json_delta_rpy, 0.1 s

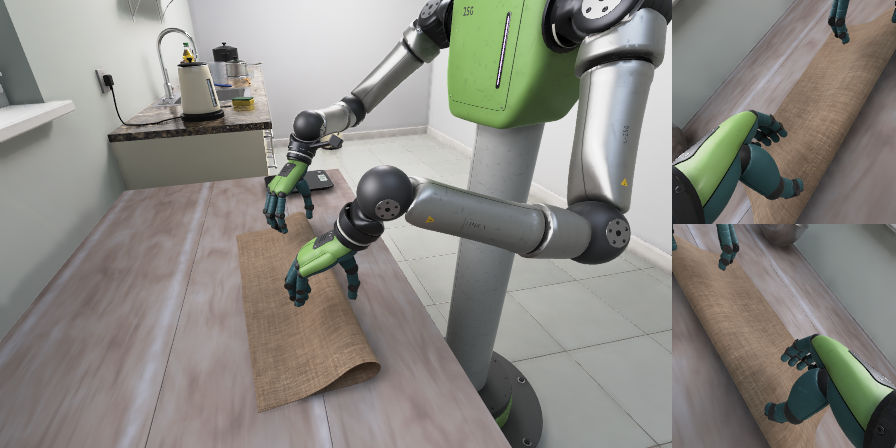R 525 -76 78, -9 9 -99, 91 42 -4, 66, tips 15 6 124, 21 87 126, 4 87 125, -12 88 122, -28 90 109. L 549 203 81, -9 -4 -99, -82 56 6, 66, tips 15 -6 124, 21 -87 125, 4 -87 125, -12 -88 122, -27 -86 110. Camera 705 669 472, -31 -83 -47, -93 37 -4

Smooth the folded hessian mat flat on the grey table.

{"right": {"position": {"x": -13.2, "y": 8.2, "z": -1.2}, "rotation": {"roll": -1.2, "pitch": -1.4, "yaw": 2.9}}, "left": {"position": {"x": -14.2, "y": -5.4, "z": -1.2}, "rotation": {"roll": 0.4, "pitch": -1.5, "yaw": -2.8}}}
